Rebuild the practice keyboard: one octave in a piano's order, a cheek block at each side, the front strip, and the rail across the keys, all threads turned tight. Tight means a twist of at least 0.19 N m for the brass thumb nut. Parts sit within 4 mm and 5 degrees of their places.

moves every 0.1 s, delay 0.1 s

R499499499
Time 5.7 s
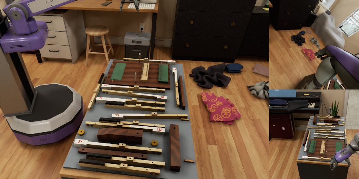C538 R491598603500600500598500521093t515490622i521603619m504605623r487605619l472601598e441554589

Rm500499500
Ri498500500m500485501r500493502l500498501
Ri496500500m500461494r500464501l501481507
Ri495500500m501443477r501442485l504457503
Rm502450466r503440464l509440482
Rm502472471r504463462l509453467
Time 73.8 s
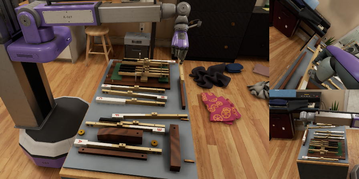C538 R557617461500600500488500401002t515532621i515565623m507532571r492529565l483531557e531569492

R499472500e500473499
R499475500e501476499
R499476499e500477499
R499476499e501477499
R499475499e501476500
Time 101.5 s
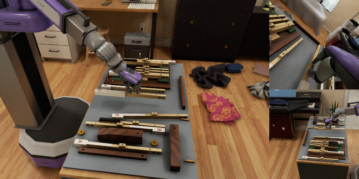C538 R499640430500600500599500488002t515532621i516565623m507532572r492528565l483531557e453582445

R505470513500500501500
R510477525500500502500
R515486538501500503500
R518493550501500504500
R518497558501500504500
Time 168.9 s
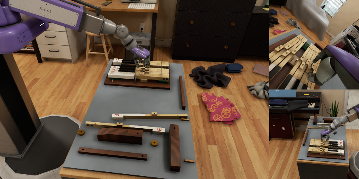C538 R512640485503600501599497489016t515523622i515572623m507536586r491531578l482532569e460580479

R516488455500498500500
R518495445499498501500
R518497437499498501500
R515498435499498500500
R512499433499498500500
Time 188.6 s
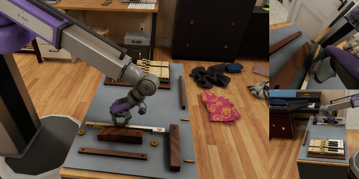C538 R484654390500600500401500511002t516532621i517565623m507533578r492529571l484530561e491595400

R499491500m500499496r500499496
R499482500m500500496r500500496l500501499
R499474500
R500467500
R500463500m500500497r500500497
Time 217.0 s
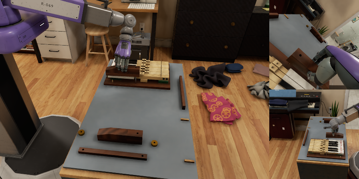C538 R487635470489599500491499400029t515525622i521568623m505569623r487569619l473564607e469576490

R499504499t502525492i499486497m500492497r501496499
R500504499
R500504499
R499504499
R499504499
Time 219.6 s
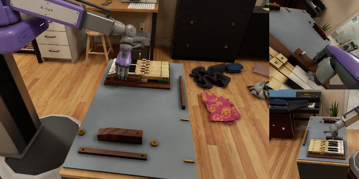C538 R487647470489599501490499400029t516525622i521569623m505569623r488568619l473564607e469587490

Rt500499500i500501500m500501500l500501500
hold
Rt500500499i500501500m500501500r500501500l500502500
Ri500501500m500501500r500502500l500502500
Rt500496500i500504500m500505500r500505500l500506500
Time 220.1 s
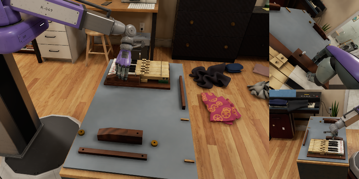C538 R487647470489599501490499400033t515522622i521571623m505570623r488570619l473565608e470587490

Rt500496500i500505500r500505500l500509500
Rt500497500i500503500l500509500
Rt500499500l500506500
Rt500501500l500503500
hold
hold
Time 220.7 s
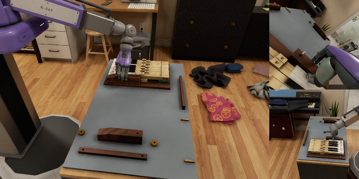C538 R487647470489599501490499400040t515520622i521575623m504575623r488575619l473577607e470587490

R499495499t500497500i500503500m500503499r500503500l500503499
R499489498i500504500r500504500l500504499
R500482497
R502477493
R505476482500500499500
R508480468
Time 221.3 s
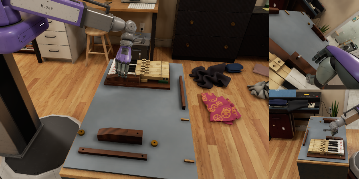C538 R488640469489599501490499400046t515517622i521579623m504578623r488579619l473581607e470581489

R512487452500500498500
R514494441499501498500
R513497433499501498500
R511499429499500497500
R506499427499500497500
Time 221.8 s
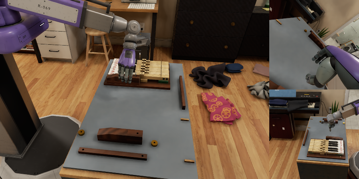C538 R494635444492600501489500401047t515517622i521579623m504578622r488579619l473581607e474576468

R502499427499500497500
R498499427499500497500
R495500427499500497500
R491500428499501497500
R488501431
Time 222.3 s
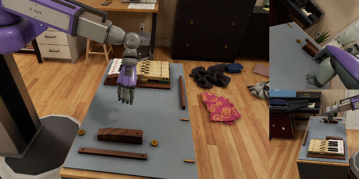C538 R495635406496600501489501401047t515517622i521579623m504578622r488579619l473581607e473576437

R486505438499500498500
R487510450499500498500
R490516466
R493519480499500499500
R497517491499500499500
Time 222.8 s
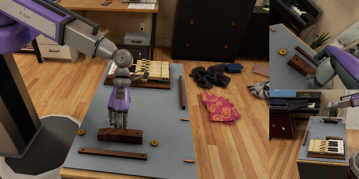C538 R489639377499600501489501401047t515517622i521579623m504578622r488579619l473581607e467579413

R499512497
R499507500
hold
hold
hold
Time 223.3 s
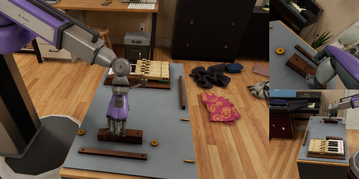C538 R488644375500600500489500401047t515517622i521579623m504578622r488579619l473581607e466584412

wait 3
R499499501
hold
R500499500
hold
R499500500
R498505500
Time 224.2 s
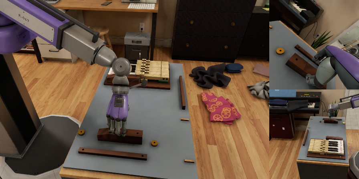C538 R488644375500600500489500401047t515517622i521579623m504578622r488579619l473581607e466584412

R498510500
R499514500
R499514500
R500510500
R500506500
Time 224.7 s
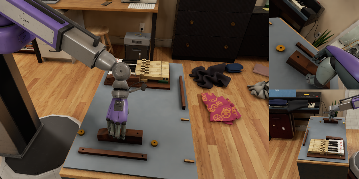C538 R488650375500600500489500401047t515517622i521579623m504578622r488579619l473581607e466589412

hold
hold
hold
Rt500504500i500497500m500497500r500497501l500497501
Rt500508500i500494500m500494500r500493501l500493501
Rt500511500i500491500m500491500r500490500l500490501
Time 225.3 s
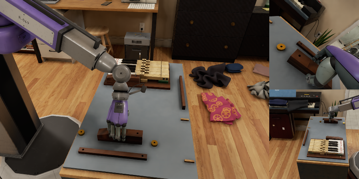C538 R488651375500600500489500401045t515517622i521578623m504577622r488579619l473580607e466590412

Rt500509500m500491500r500495500l500495501
Rt500499500i500493500m500496500r500495500l500496500
Rt500504499i500496500m500500499r500495500l500496500
Rt501515495i499492498m500498498
Rt502525491i499489497m500496498r500496499
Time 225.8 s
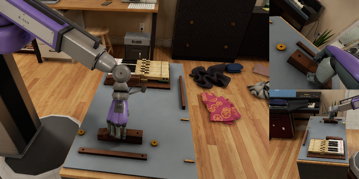C538 R488651375500600500489500401032t515523622i521569623m504570623r488569620l472570608e466590412

Rt502525491i499488497m500495499r500495499
Rt502525491i500485497m500494499l500498500
Rt501524492m500493499
hold
hold
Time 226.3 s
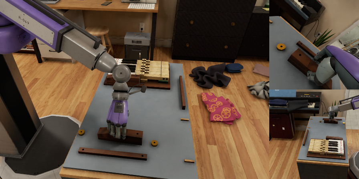C538 R488651375500600500489500401029t516526622i521569623m504569623r487568620l472566608e466590412

R499496500
R499490500
R499481500
R500474500
R500466500
R500462500
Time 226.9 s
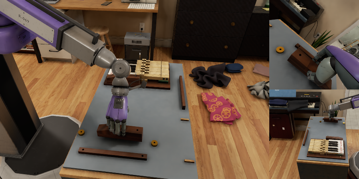C538 R488645375500600500489500401029t516526622i521570623m504569623r487568620l472566608e466585412

R500461501
R502464504
R507470513
R514478524
R520486537
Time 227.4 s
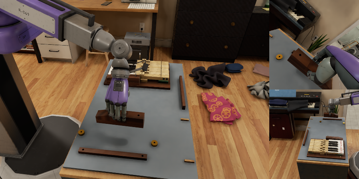C538 R489626378500600500489500401029t516526622i521570623m504569623r487568620l472566608e466569414

R524492546t500524492m500494498r501494498
R526497554500499500500
R525499558
R523500560t499524491r500496499
R520500560
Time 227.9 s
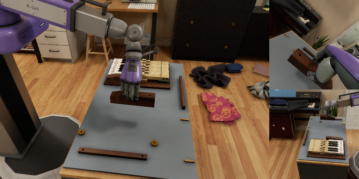C538 R502623403500600499489499401029t516526622i521569623m504569623r488568620l472566608e477566435

R516499561
R514499563501499500500
R510499563
R508499564501499500500
R504499564
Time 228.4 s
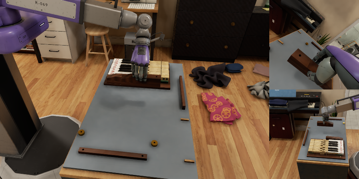C538 R510623435500600499490499401029t515526622i521569623m504569623r487569620l472566608e485567462

R502499564
R498499565501499500500
R496499564
R493499563
R490499563
